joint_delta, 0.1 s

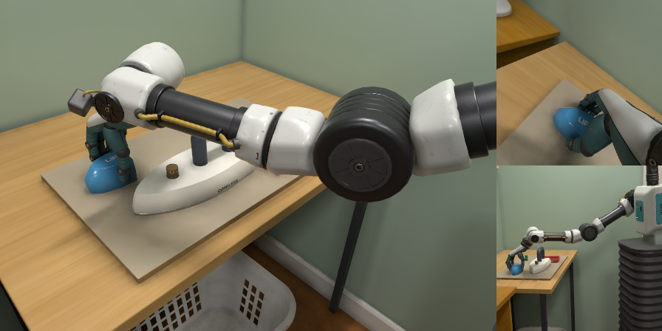R joints 57 1 40 -6 -57 21, 726 -260 40, 3 10 -99, 95 -32 0, 50, tips 15 13 124, 21 77 125, 4 78 126, -13 78 121, -27 73 109. Torso joints 315. Base. Camera 313 171 431, 28 -78 -56, -93 -36 4

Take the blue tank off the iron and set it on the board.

R503500493499504501498t500499500i501501500m500501500r500501500l500501500 B500500500
